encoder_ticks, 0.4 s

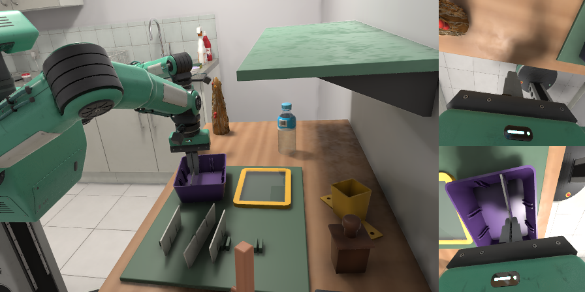R joints 118 1 -115 95 -62 66 -14, 499 100 70, 0 0 -100, -100 -10 0, 2. L joints 100 82 -84 126 -80 101 -139, 421 401 126, 1 -1 -100, -7 -100 1, 0. Torso joints 576. Base. Camera 722 -713 514, -16 90 -41, 99 13 -10
3388,2058,740,3128,1341,2798,1893,2,3185,2976,1089,3478,1140,3199,468,0,576,0,0,2048

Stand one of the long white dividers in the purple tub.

3374,2052,731,3127,1328,2785,1899,0,3185,2976,1089,3477,1140,3199,468,0,576,0,0,2048
